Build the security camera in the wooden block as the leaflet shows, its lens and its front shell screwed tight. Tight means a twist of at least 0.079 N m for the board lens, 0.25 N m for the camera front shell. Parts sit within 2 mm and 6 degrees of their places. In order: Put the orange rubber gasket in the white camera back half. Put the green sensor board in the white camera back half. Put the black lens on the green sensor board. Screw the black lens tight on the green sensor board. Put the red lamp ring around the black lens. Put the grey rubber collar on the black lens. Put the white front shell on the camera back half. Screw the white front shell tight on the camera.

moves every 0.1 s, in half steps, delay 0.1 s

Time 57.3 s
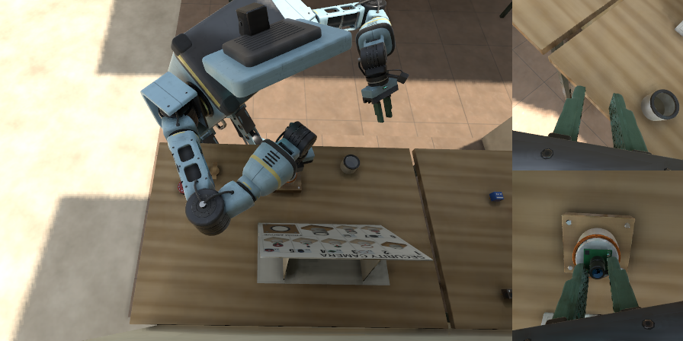C565 R533733356500600500588500548023e475684304 L616719400538574444417500444028e610698504

R500500500499392498500e499508498
R500500500500402500487
R500500500500444500500
R500502500500494500500
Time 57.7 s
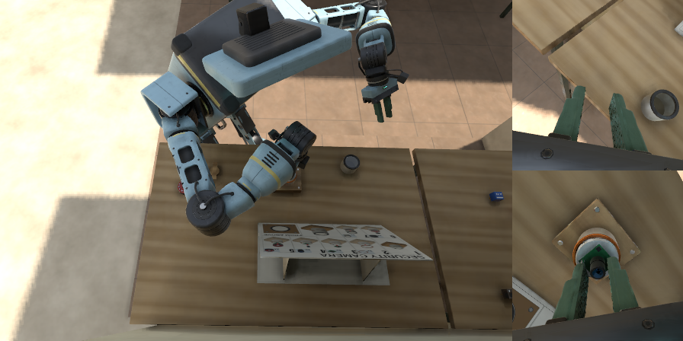C565 R533733356500600500533500594015e475686304 L616719400538574444417500444028e610698504

R500500500500548500500
R500500500500588500500e498488501
R500502500500604500495
R500502500501606502500
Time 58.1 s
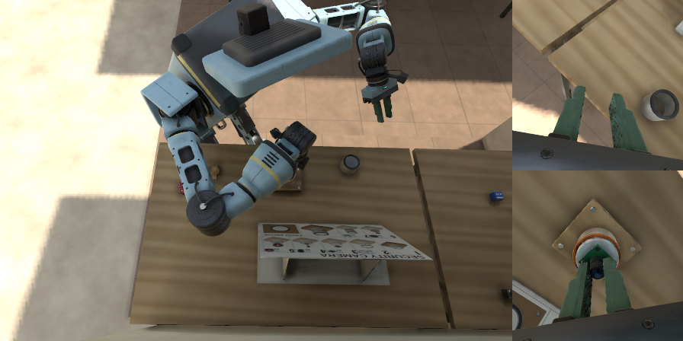C565 R533733356500600500569500573015e475684304 L616719400538574444417500444028e610698504

R500500500501606502500e498484501
R500500500500606500500
R500502500500606500500
R500500500500606500500
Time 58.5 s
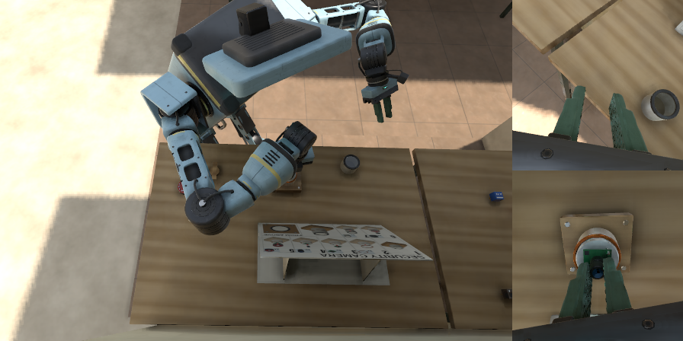C565 R533733356500600500600500502015e475681305 L616719400538574444417500444028e610698504

R500500500503606501500e499488503
R501502502502606499500
R501502502500606500500
R501500502501606502500e499484503
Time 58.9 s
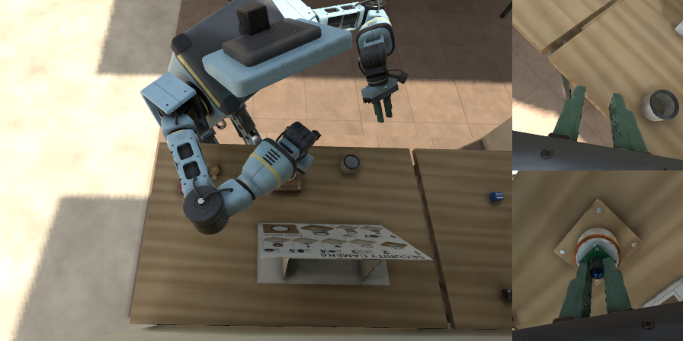C565 R533733356500600500571500430015e474679305 L616719400538574444417500444028e610698504

R500500500501606502500
R501500502500608500500
R501500502500608500500
R501500502502606499500e496486502
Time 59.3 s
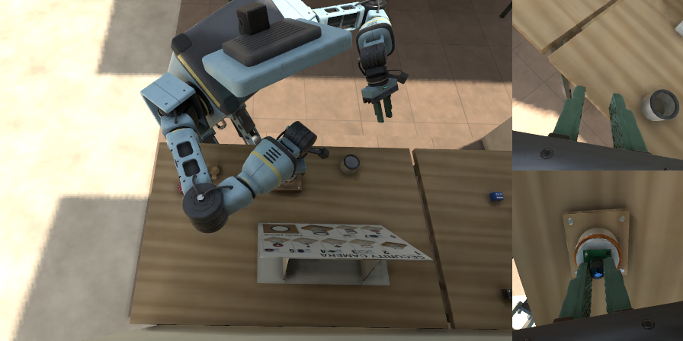C565 R533733356500600500498500400014e474676305 L616719400538574444417500444028e610698504

R501500502502606499500
R501500502500606500500
R500502500501606502500e500484504
R500500500503598501500
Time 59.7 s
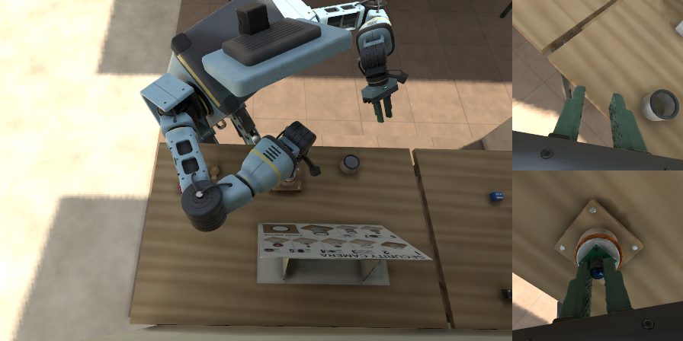C565 R533733356500600500428500431014e474673306 L616719400538574444417500444028e610698504

R500500500500562500500
R501500502500522500500
hold
hold
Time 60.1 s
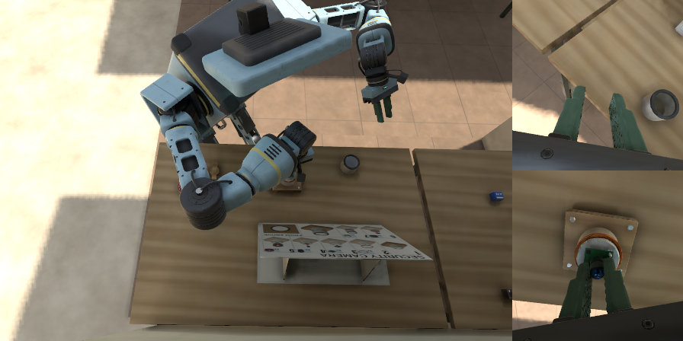C565 R533733356500600500407500463014e474672306 L616719400538574444417500444028e610698504

R500500500500518500500
R500500500500536500500
R501500502500542500500
R501500502500540500500
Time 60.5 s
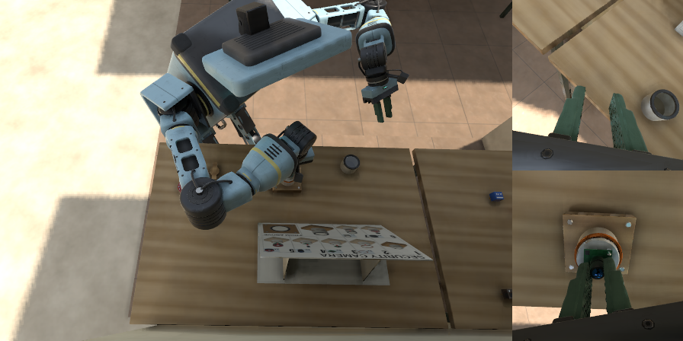C565 R533733356500600500402500479014e474671306 L616719400538574444417500444028e610698504

R501500502502526499500
hold
hold
R500500500500516500500e499492503
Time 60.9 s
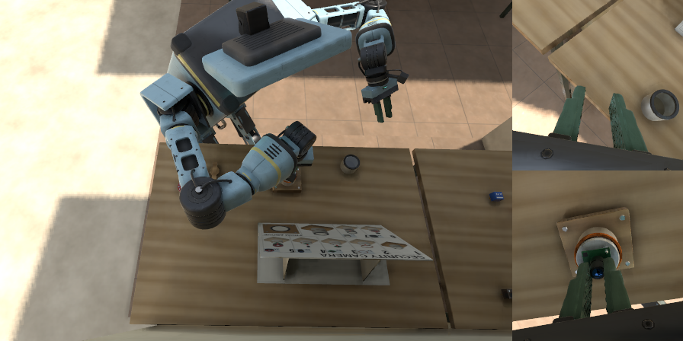C565 R533733356500600500400500494014e473671306 L616719400538574444417500444028e610698504

R500500500500532500500
R501500502500538500500
R501500502500536500500
R500500500500524500500
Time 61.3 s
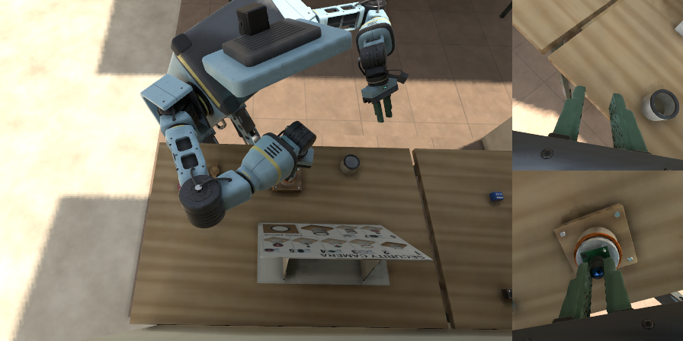C565 R533733356500600500401500516015e473669307 L616719400538574444417500444028e610698504

hold
hold
R500500500500500500514
R500500500500500500512
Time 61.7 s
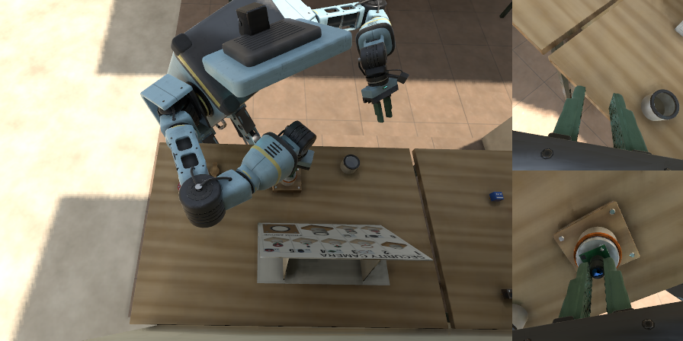C565 R533733356500600500403500523015e473669307 L616719400538574444417500444028e610698504

hold
hold
R500496500
R499472498
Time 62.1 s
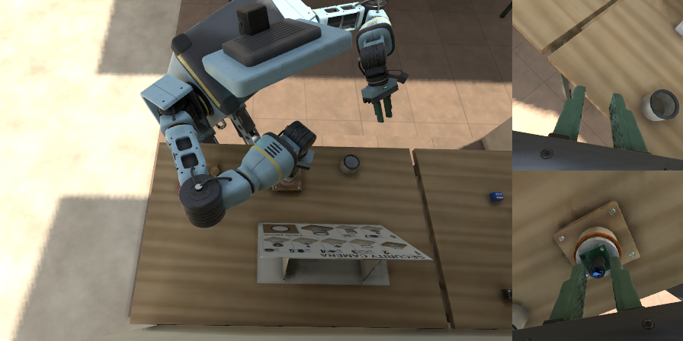C565 R533733356500600500403500523026e473669307 L616719400538574444417500444028e610698504

R496448493500502500500
R481448478500510500500
R464464458500520500500
R447480440501528502500e420496482
